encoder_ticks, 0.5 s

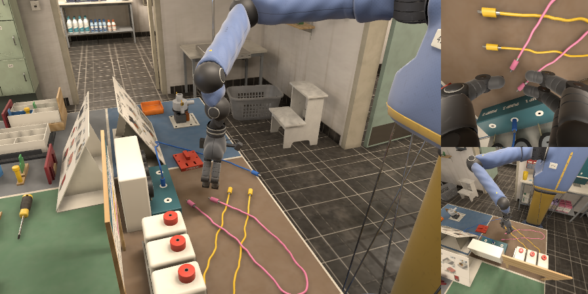R joints 77 55 -100 113 -74 -18 82, 643 -339 93, 5 -3 -100, 44 90 0, 34, tips 0 -29 159, 15 28 160, -15 28 160. Torso joints 874. Base. Camera 900 582 764, -26 -83 -49, -96 29 0
2926,2677,914,3331,1211,1840,2982,34,0,-29,159,15,28,160,-15,28,160,874,0,0,2048

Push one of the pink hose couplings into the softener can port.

2900,2671,927,3294,1216,1877,3155,35,0,-29,159,15,28,160,-15,29,160,874,0,0,2048
